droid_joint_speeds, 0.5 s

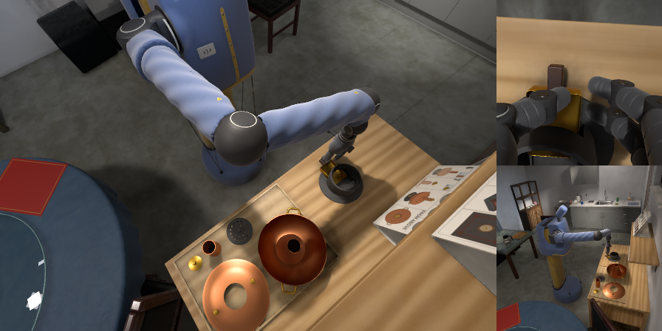R joints 99 3 -110 92 -71 11 91, 700 167 59, -5 -1 -100, 3 100 -1, 17, tips 0 -21 176, 15 19 177, -15 18 177. Torso joints 695. Base. Camera 869 -348 978, -37 20 -91, 61 79 -8

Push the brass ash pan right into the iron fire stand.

[-0.06, 0.04, -0.01, 0.25, 0.05, -0.21, 0.20, 0.85, 0.000, 0.000, 0.002, 0.000, 0.001, 0.002, 0.000, 0.000, 0.002, 0.007, 0.000, 0.000, 0.000]
